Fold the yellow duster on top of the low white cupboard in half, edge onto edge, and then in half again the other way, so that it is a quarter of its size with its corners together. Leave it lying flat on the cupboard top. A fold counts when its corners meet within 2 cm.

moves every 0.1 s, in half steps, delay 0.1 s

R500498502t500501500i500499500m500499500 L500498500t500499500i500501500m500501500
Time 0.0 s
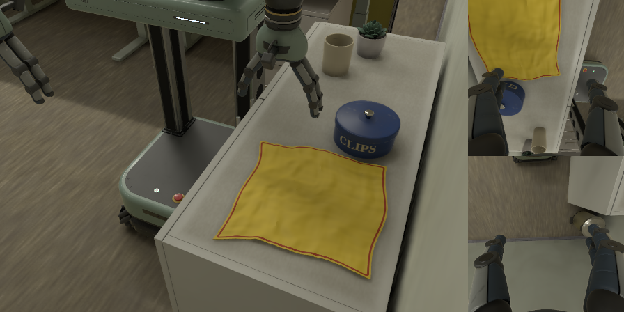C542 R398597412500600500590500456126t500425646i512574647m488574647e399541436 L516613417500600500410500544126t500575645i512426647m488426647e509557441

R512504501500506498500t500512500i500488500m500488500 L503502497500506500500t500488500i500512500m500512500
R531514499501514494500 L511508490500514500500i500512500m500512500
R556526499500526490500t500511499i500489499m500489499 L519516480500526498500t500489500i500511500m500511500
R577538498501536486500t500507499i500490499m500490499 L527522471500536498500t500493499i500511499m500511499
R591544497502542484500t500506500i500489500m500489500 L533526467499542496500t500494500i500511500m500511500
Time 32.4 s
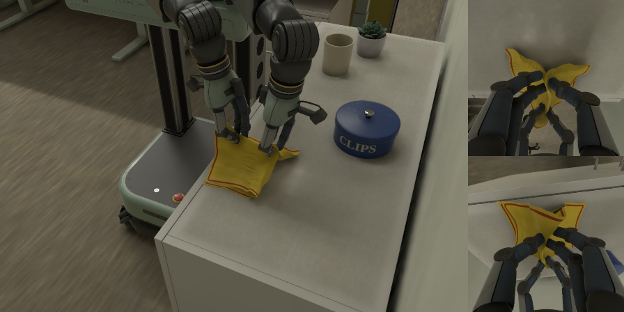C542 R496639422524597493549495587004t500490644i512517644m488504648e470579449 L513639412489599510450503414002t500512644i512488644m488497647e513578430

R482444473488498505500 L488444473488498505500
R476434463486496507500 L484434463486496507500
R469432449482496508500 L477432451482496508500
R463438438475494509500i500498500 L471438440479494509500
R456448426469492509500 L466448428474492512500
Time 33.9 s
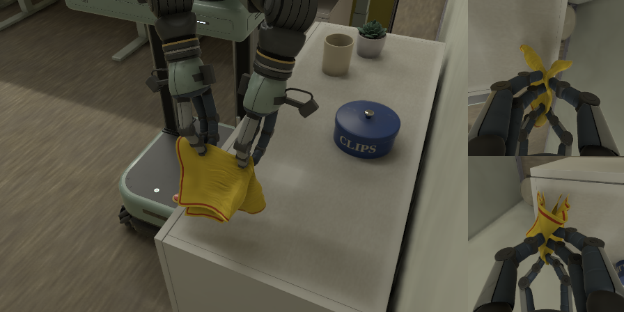C542 R481618391516588456538536585003t500491645i512517645m488505649e462566441 L499618382473593475460466415002t500512644i512488644m488497647e510564421

hold
hold
R495498503
hold
hold
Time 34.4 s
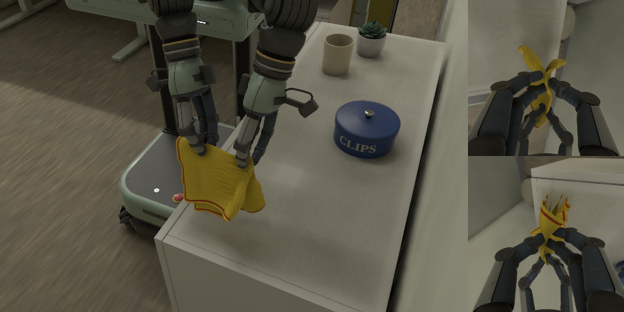C542 R480618390515588456538536585003t500491645i512517645m488505649e462565441 L499618382473593475460466415002t500512644i512488644m488497647e510564421

hold
hold
hold
hold
hold
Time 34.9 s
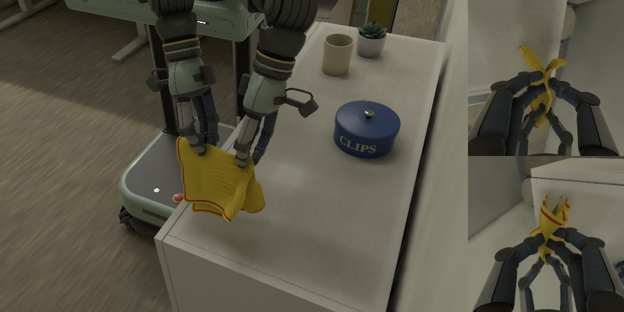C542 R481618391515588456538536585003t500491645i512517645m488505649e462566441 L499618382473593475460466415002t500512644i512488644m488497647e510564421

hold
hold
hold
hold
hold
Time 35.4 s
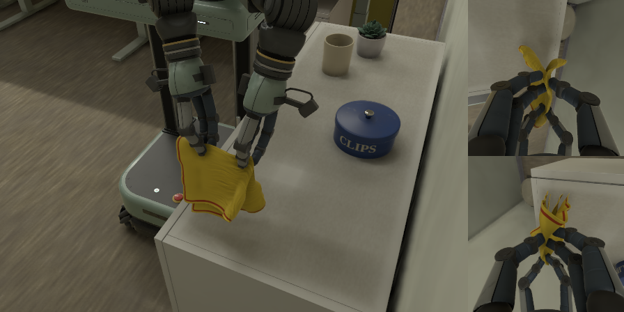C542 R481618391515588456538536585003t500491645i512517645m488505649e462566441 L499618382473593475460466415002t500512644i512488644m488497647e510564421

R501512513501502502500 L505512512498500500500
R506526526503502505500 L512526526496500501500
R518534545503504507500 L522534544493498503500
R525532561504504507500 L531532561
R532524575504504509500 L536524574
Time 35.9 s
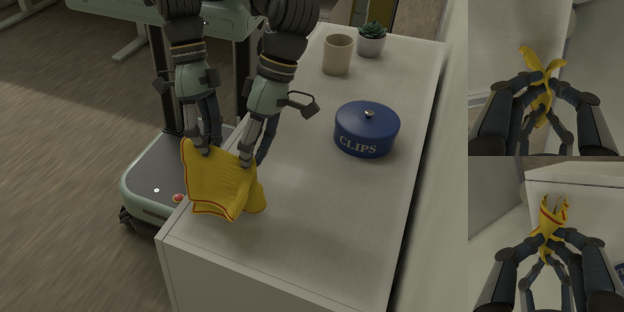C542 R483622395513589457538536585003t500491645i512517645m488505649e464568443 L501622386472592473460463416002t500512644i512488644m488497647e511567425

R532520582504504507500 L539520579
R534524582503504507500 L538524581
R534532582 L538532581
R532542582 L539540579
R531548579502500500500 L537546577
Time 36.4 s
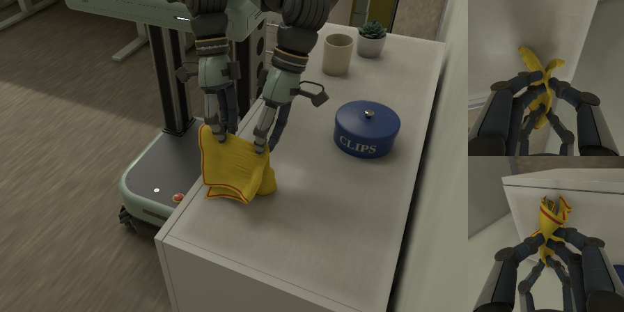C542 R490628410508590458538536585003t500491645i512517645m488505649e472572456 L508628401472592472461462416002t500512644i512488644m488497647e516572441

R530554575504500499500 L536554574502500499500
R528558572509500496500 L534558572
R527564570511500496500 L533562569503500497500
R527564568512500495500 L531562567505500497500
R526564566512500495500 L532562565
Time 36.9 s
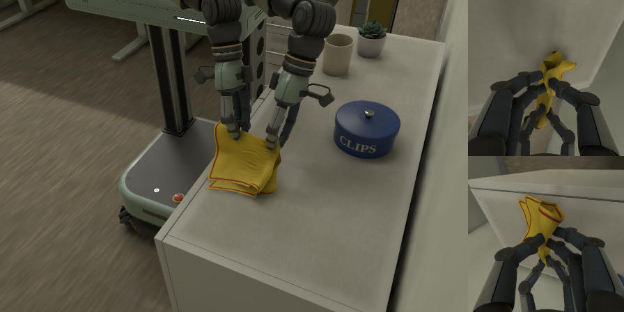C542 R496639425509592462539532586003t500491645i512517645m488505649e477581468 L515639416472592473460463416002t500512644i512488644m488497647e521581454

R524560563512500495500 L531560561505500497500
R521556558512502495500 L528554556507500497500
R519548552511500496500 L525546551507500496500
R518536547509500496500 L522534546
R515522542509500496500 L519522540
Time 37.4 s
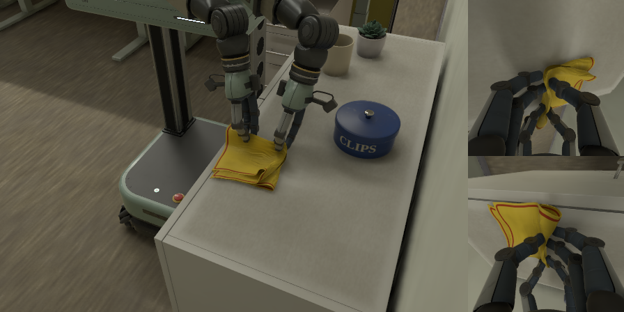C542 R502651436512594468540524588003t500491645i512517645m488505649e479590475 L520651428473594477459467415002t500512644i512488644m488497647e524589463

R509510531 L514510528502500499500
R502504517
hold
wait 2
R497500505i500498500 L501496502i500502500
R498498508t500504498i500499501m500494496 L503496505t500497498i500499500m500504497
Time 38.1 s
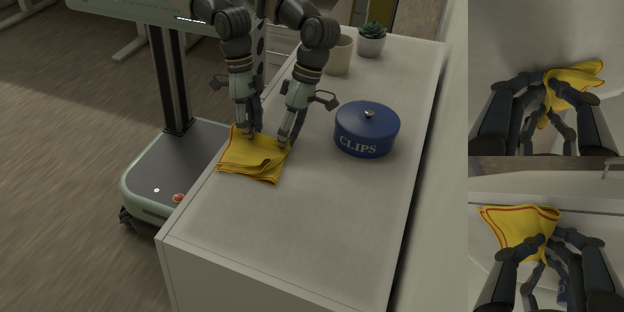C542 R504653441514595471540521589003t500491645i512517645m488505649e481592478 L522653432474594478459469414002t500512644i512488644m488497647e526591467

R502496511t500494500i500502501m500507497 L506494508t500505500i500494501m500491499
R501496513t500488501i500504501m500515498 L506494510t500510502i500491502m500483500
R503492515t500487501i500504501m500516498 L505492512t500511502m500482500
R505488515t500493501i500501501m500511500 L503488513m500487500
R504472509504500499500t500489500i500509500m500513500 L502470509505498497500t500510500i500491500m500487500
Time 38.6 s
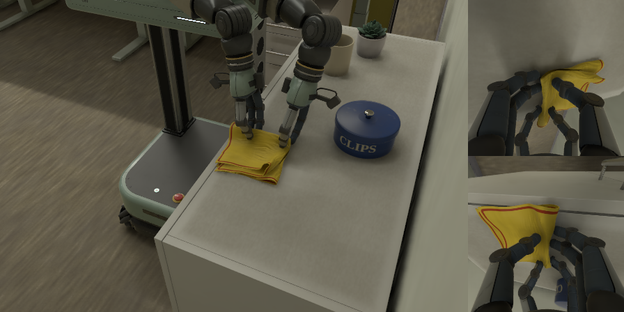C542 R504653443514595472540521589019t500481645i512520646m488515646e481591480 L523653434474594478459469414020t500520645i512481646m488484647e526591468

R498454500507500496500i500508500 L500452500510498494500i500492500
R480436481516500493500 L497432477521500491500m500494500
R460430460521500489500 L493422453530500486500t500502500
R440440441526500488500 L491424426535500484500
R427456427528500486500 L490436411537500482500
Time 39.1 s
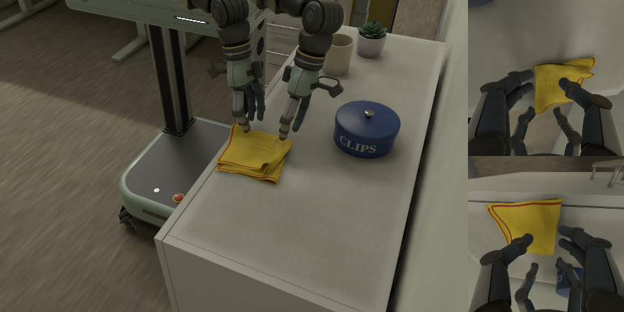C542 R503644442516596478541514590040t500471645i512528646m488528646e478583476 L524643432478597487458478412040t500529645i512472646m488472646e525583462

R428470430526500488500 L492452414533500483500
R440480441521500491500 L492464428528500486500
R462486462 L495478454
R479492483507500497500
L497494493502500499500
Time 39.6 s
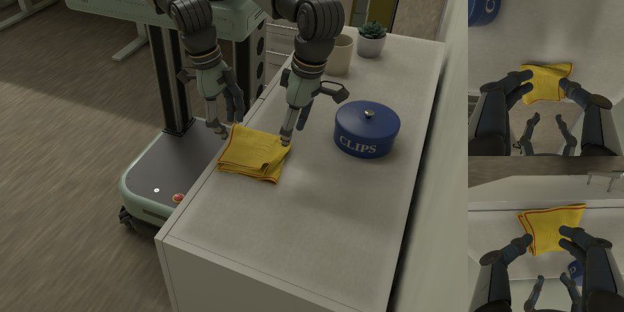C542 R491638429524597494541496591041t500470645i512528646m488528646e465578456 L523634417488599508457502410040t500529645i512472646m488472646e521574436

hold
hold
R498498500
hold
hold
L500500500
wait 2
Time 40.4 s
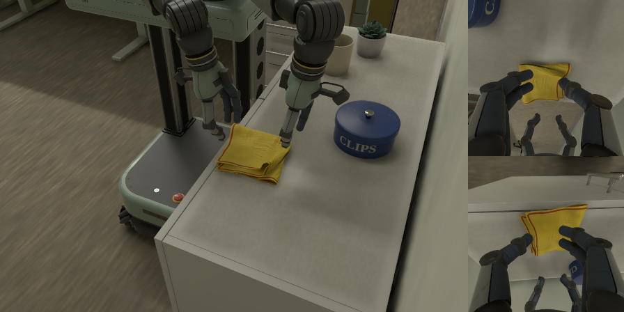C542 R490637429524597495541495591041t500470645i512528646m488528646e465578454 L523634416489599509457503410040t500529645i512472646m488472646e521574435

R498498500
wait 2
L488510505499502498500
L475524509496502493500
L459544515492502490500
L451554515491502488500
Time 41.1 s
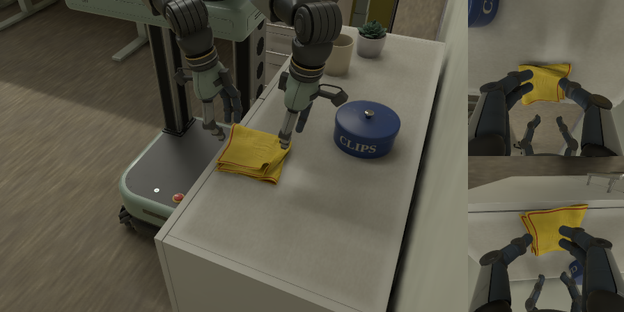C542 R490637428524597495541495591041t500470645i512528646m488528646e465578454 L522635417490599508457503410040t500529645i512472646m488472646e520575435

L458554515493502488500
L469546509494504490500
L484538507
L493534503
L500532502
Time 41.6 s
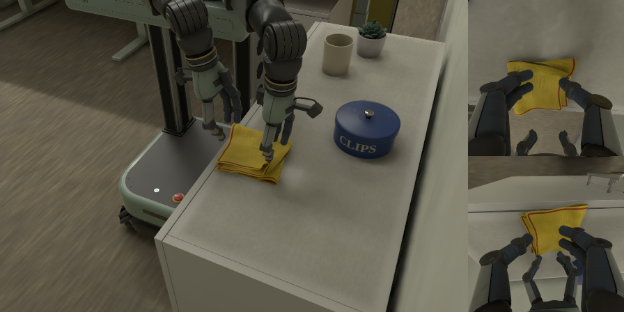C542 R490637428524597495541495591041t500470645i512528646m488528646e465578454 L515646419497600504455502410040t500529645i512472646m488472646e510583441

L500530498
L502528499
L502528499
L502528499
L502526499
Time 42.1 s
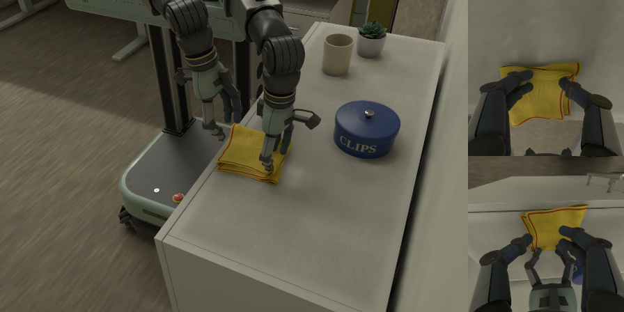C542 R490637428524597495541495591041t500470645i512528646m488528646e465578454 L515652419497600504455502411040t500529645i512472646m488472646e510588441

L500520500
hold
R500500500 Lt500501501
Li500499500
hold
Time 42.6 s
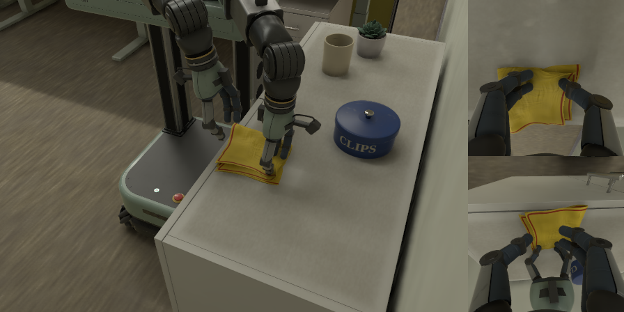C542 R490637429524597495541495591041t500470645i512528646m488528646e465578454 L515655419497600502455501411039t500529645i512472646m488472646e510590441

L500506502t500502502i500499501
L502492500
L502476500i500498501
L504456499t500502501
L505438497i500499500
L513426497502498500500t500500499
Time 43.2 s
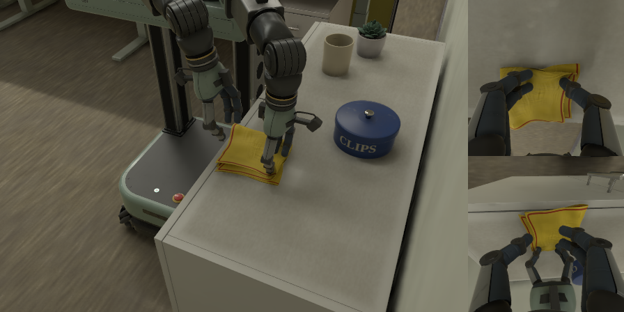C542 R490638428524597495541495591041t500470645i512528646m488528646e465578454 L516652419497600503455502411042t500530646i512471647m488472646e511588441

L524422495503498505500t500499499i500501499
L540420495506498510500
L553420494507498512500
L553430494509496512500
L545444494
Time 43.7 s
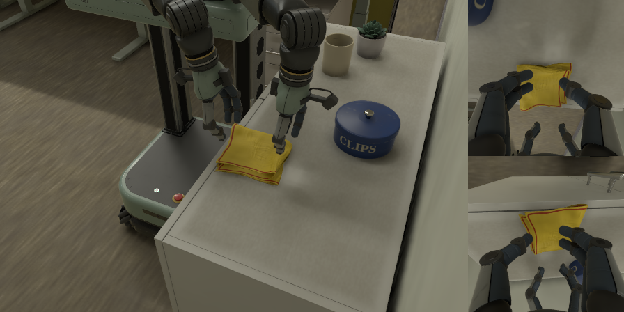C542 R490637428524597495541495591041t500470645i512528646m488528646e465578454 L521637418493600506456502410041t500530645i512472646m488472646e517576438

L528464496505498505500
hold
hold
hold
hold
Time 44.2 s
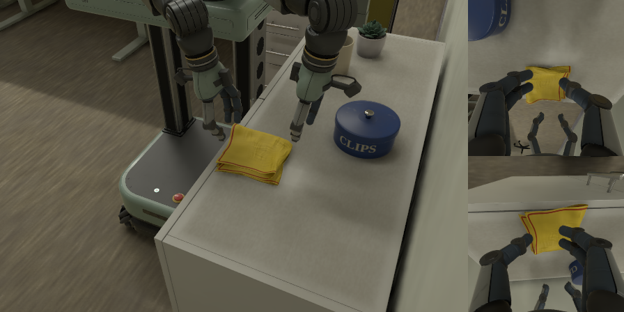C542 R490638428524597495541495591041t500470645i512528646m488528646e465578454 L527630417489599509457503410041t500530645i512472646m488472646e525571435

R496512493499500494500t500499500i500502500m500501500 L498498501
R491530486500502490500
R487550476502502482500
R486560472501502480500
R484562472501502478500
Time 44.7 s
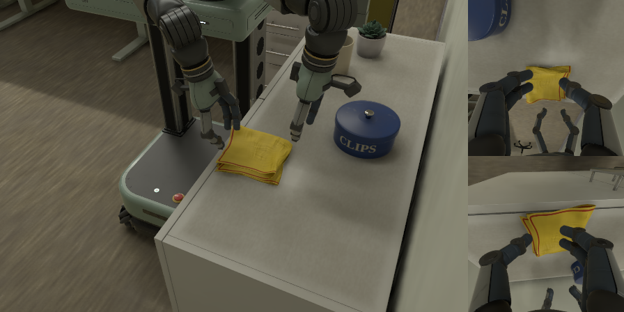C542 R489643426530595495541492591043t500469645i512530646m488529646e462582453 L527630417489599509457503410041t500530645i512472646m488472646e525571435

R486556474500502482500
R490544481501502486500
R494534490
R497526497
R498522500
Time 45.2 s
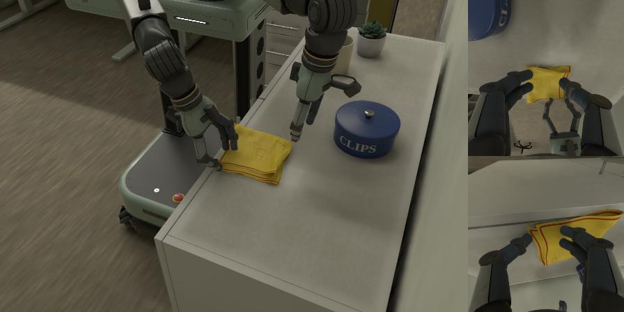C542 R488653422539592496541487590043t500469645i512530646m488529646e455593448 L527630417489599509457503410041t500530645i512472646m488472646e525571435

hold
hold
hold
R499504504495500503500
R501504504490502506500
Rt500503500i500497500m500497500
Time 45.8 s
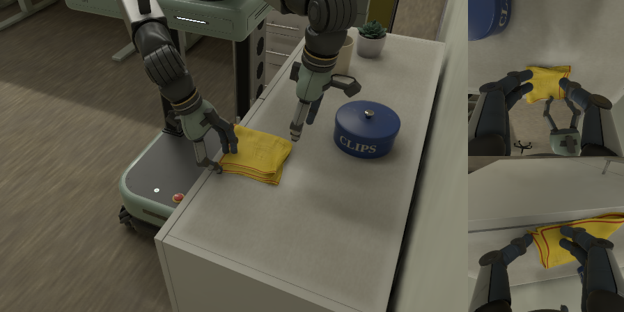C542 R487655421539592494541488590042t500471645i512530646m488529646e455595448 L527630417489599509457503410041t500530645i512472646m488472646e525571435

Rt500507499i500494499m500494499
Rt500511497i500491498m500492498
Rt500510498i500491499m500492499
R498500500t500507499i500492499m500493499
Rt500505499i500493499m500494499
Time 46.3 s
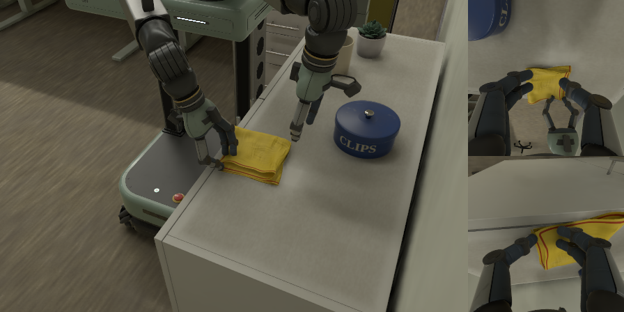C542 R488655422537592491542492590027t500479643i512524645m488522645e456595451 L527630417489599509457503410041t500530645i512472646m488472646e525571435

Rt500504500m500496500
Rt500501500i500497500m500498500
Rt500499501i500499501m500501501
Rt500498502
Rt500497502i500500501m500502501
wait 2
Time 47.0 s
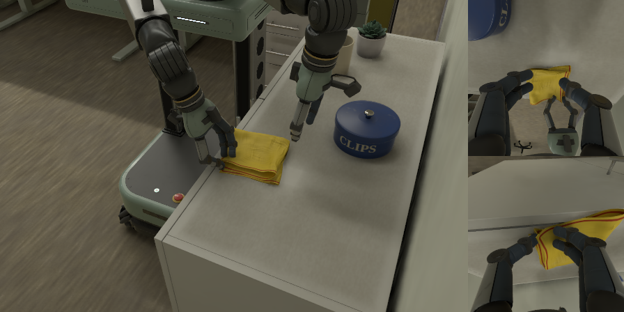C542 R488655422537592491542492590021t500481645i512519645m488518646e456595451 L527630417489599509457503410041t500530645i512472646m488472646e525571435

hold
R498494500t500499500i500501501
R497488497
R495482495t500496501i500504501m500504501
R494476492t500491501i500508501m500509501
R493466494t500488501i500511501m500512501
R492454498500500502500t500490500i500509500m500510500
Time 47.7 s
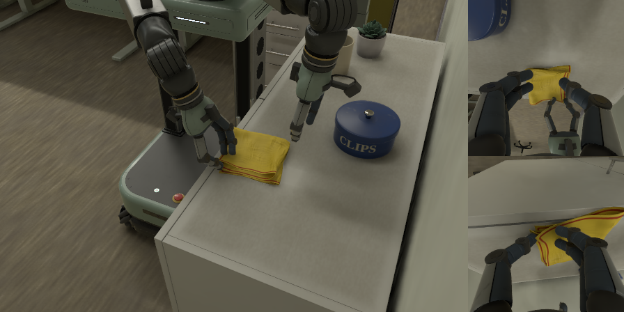C542 R487652421537592491542492590032t500475646i512524647m488523647e456593450 L527630417489599509457503410041t500530645i512472646m488472646e525571435

R494438509502498509500i500506500
R497428520503498515500
R502428527506496520500
R503434530505496522500
R503454523504498517500
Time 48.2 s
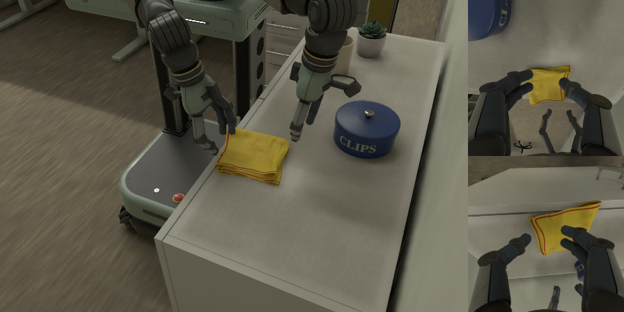C542 R487640424530595493542494591047t500467645i512531647m488531646e458582451 L527630417489599509457503410041t500530645i512472646m488472646e525571435

hold
hold
hold
hold
R504514501501498502500
R510530502503498507500
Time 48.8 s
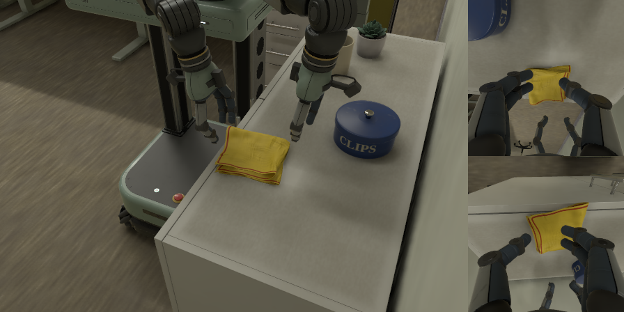C542 R487636426524597494541495591047t500467645i512532647m488532646e462577452 L527630417489599509457503410041t500530645i512472646m488472646e525571435

R518550502505496514500
R522560503504496517500
R522564503504496517500
R518560504505498515500
R514548503504498511500
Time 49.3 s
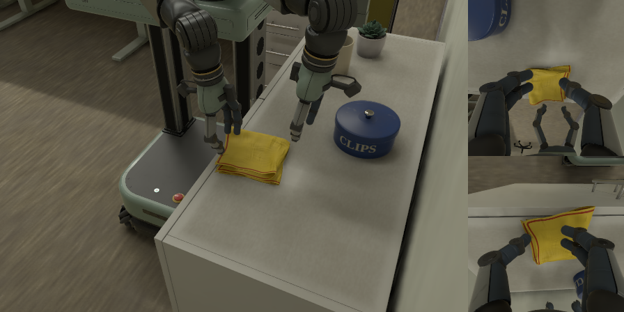C542 R490646426516599497540496592047t500467645i512532647m488532646e469584451 L527630417489599509457503410041t500530645i512472646m488472646e525571435

R506538501
R502530500
R500526500
R507518496
R516508492
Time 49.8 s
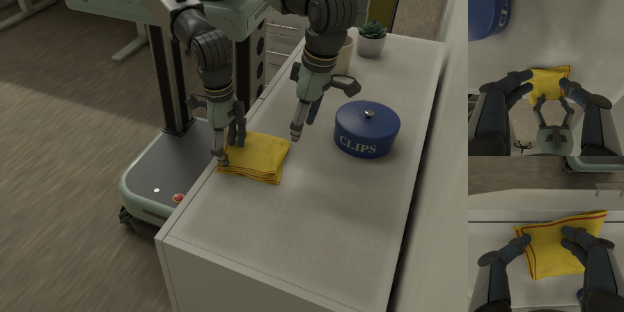C542 R492654426511599499539497592047t500467645i512532647m488532646e474591449 L527630417489599509457503410041t500530645i512472646m488472646e525571435

R525506489
R527504490
R520504492t500498501
R511504496500500498500
hold
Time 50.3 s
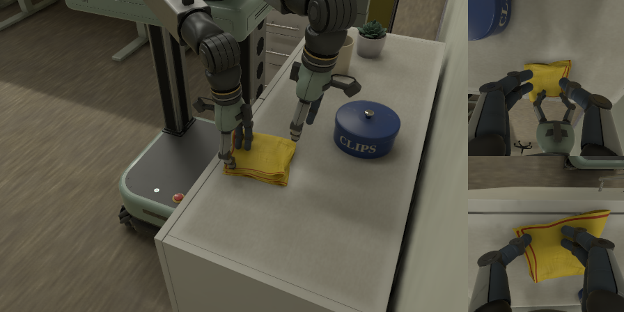C542 R496655425510599498539498592046t500468645i512532647m488532646e477591448 L527630417489599509457503410041t500530645i512472646m488472646e525571435

Rt500498501
hold
Rt500498501
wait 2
R498490500 L500492500t500512500i500488500m500488500
R498476500t500491501i500506500m500506500 L502488499t500524500i500476500m500476500
R496460501t500477500i500518500m500518500 L504482499t500534500i500469500m500466500
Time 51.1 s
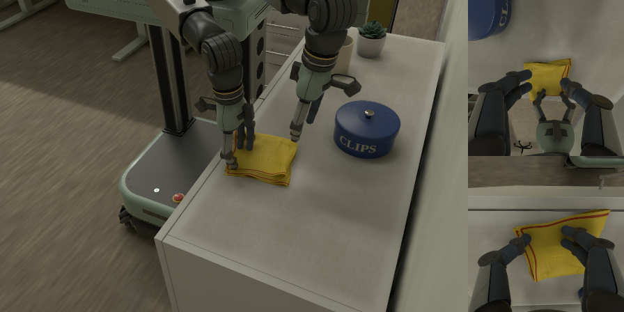C542 R496654424511599498539498592048t500467646i512532647m488532646e478591448 L527630417489599509457503410051t500535646i512467646m488467647e525571435

R491446502500500498500t500468498i500529500m500529500 L504478499t500534500i500463500m500464500
R485430503499500496500t500465499i500536500m500536500 L507472497499500498500t500522500
R476418505498502491500i500524500m500524500 L509468498497500497500i500485499
R468410505498502489500t500489500i500514500m500513500 L509464496495500495500t500506499
R462404505499502487500t500497499i500506499m500506499 L511460496493500494500
